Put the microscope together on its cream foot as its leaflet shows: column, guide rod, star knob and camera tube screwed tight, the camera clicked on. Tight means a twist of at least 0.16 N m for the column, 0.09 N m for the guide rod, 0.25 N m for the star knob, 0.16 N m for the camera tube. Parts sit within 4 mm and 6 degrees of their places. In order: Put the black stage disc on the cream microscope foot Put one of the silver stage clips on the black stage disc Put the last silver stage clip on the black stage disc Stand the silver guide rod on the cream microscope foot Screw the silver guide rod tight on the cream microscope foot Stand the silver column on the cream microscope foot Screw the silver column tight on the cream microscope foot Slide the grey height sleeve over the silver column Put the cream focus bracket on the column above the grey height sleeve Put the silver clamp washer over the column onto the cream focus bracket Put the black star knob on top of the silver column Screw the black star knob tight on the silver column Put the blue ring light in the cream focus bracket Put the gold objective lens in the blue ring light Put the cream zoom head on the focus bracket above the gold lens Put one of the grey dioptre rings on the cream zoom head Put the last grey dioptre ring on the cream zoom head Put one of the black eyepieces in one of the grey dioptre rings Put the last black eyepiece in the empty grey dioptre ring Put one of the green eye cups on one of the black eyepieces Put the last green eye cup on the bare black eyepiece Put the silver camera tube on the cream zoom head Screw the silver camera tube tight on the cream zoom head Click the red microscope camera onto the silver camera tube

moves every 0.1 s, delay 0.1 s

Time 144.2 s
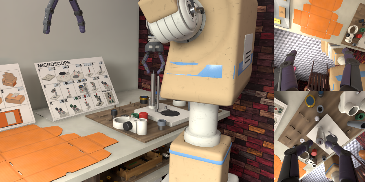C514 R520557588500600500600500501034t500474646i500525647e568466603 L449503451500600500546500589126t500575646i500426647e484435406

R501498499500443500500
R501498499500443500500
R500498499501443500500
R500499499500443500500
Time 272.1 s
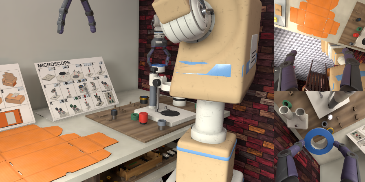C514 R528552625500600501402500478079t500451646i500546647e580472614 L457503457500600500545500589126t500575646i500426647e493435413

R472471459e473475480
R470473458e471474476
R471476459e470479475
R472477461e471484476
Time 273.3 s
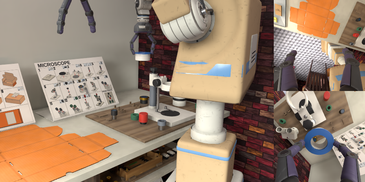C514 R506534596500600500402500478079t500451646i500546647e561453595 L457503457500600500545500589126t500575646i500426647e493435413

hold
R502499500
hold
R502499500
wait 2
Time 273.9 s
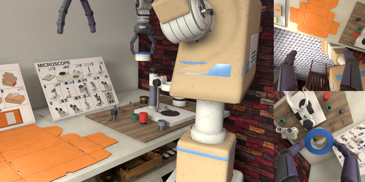C514 R506534596500600500402500478079t500451646i500546647e561453596 L457503456500600500545500589126t500575646i500426647e493435413

B500499500
B497492500
B493479500
B489466499
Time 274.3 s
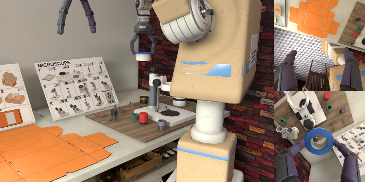C514 R507534597500600500402500478079t500451646i500546647e562453596 L457504457500600500545500589126t500575646i500426647e493435414

B487459499
B487460499
B489467499
B494481499
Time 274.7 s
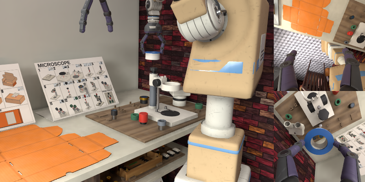C514 R521534610500600500402500478079t500451646i500546647e574453608 L471503471500600500546500589126t500575646i500426647e504435425

hold
hold
hold
hold
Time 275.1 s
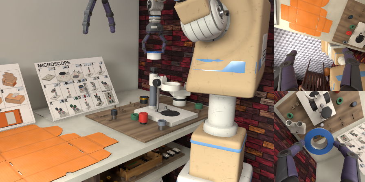C514 R521534611500600500402500478079t500451646i500546647e576453610 L471504472501600500545500589126t500575646i500426647e507435428

R507498492500497500500 L504498502
R509498479500493500500 L502499500
R512498463500488500500
R515498452500485500500
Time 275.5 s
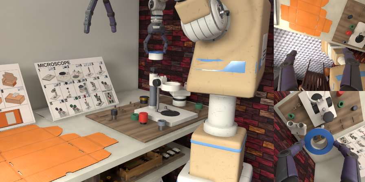C514 R524534606500600500404500472079t500451646i500546647e578453611 L472503473500600500546500589126t500575646i500426647e507435428

R519501448500484500500 L501499498
R521506447499486500500e499496496
R523514449499489500500
R524521453499492499500
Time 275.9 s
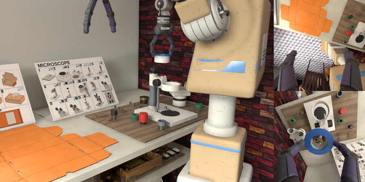C514 R531535586499600501412500453079t500451646i500546647e579451610 L472503472500600500546500589126t500575646i500426647e507435428

R524526457
R522527462499498500500
R518524471499497500500
R514519479499494500500
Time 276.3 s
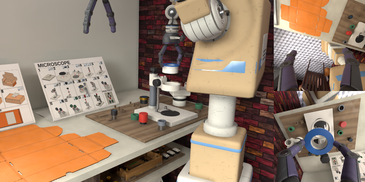C514 R540546569500600501415500448079t500451646i500546647e573453608 L471503472500600500546500589126t500575646i500426647e507435428

R506513490499490500500e491506497
R499508500499487500500e496505500
R497510503499488500500e495508502
R498514503499492500500e492511502
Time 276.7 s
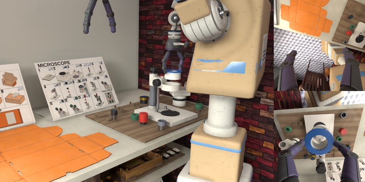C514 R542552566500600500423500436079t500451646i500546647e569455606 L471503472500600500546500589126t500575646i500426647e507435428

R500510502
R501503500500499500500
hold
hold
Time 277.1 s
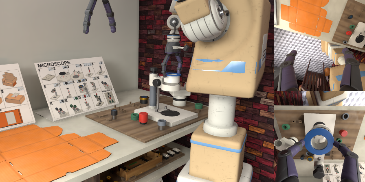C514 R541556567500600500426500432079t500451646i500546647e567458607 L471503472500600500546500589126t500575646i500426647e507435428

hold
R499500499
R498502498
R499503498501500500500
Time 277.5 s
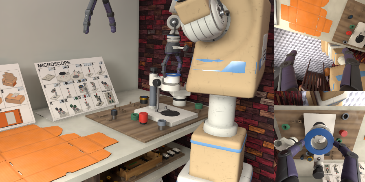C514 R541556566500600500426500432079t500451646i500546647e566458607 L472503472500600500546500589126t500575646i500426647e507435428

R500503498
R500504499
R501504499
R501504500
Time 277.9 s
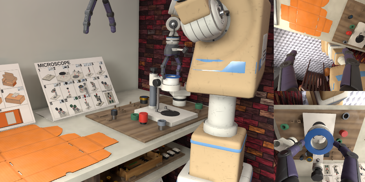C514 R540558566500600501426501432079t500451646i500546647e564459606 L471503472500600500546500589126t500575646i500426647e507435428

R501504500
R501504500
R502504499
R501504499
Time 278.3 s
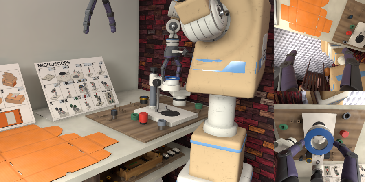C514 R540560566500600500426501432079t500451646i500546647e563461606 L471503472500600500546500589126t500575646i500426647e507435428

R501504500
R501504500
R502504500
R501505500
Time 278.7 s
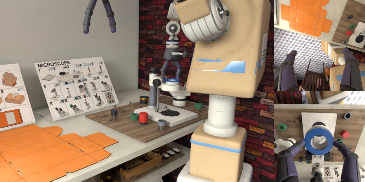C514 R540563566500600500426501432079t500451646i500546647e562463606 L471503472500600500546500589126t500575646i500426647e507435428

R501505500
R501504500
R501504499
R501504499
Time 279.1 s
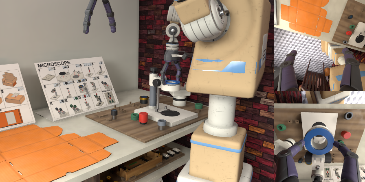C514 R540565566500600500426501432079t500451646i500546647e561464606 L471503472500600500546500589126t500575646i500426647e507435428

R501499500
hold
hold
hold
